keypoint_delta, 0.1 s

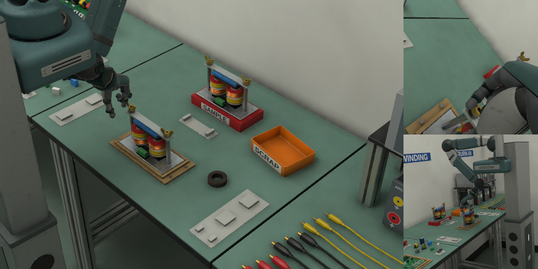R -234 999 1367, 0 100 0, 50 0 87, 23, tips 15 19 124, 15 71 124, 7 44 74. Base. Camera 1136, 0 62 78, 100 1 0

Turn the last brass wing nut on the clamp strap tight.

R517501512496500494504501500t500500501i500501500m500500500 B500500500
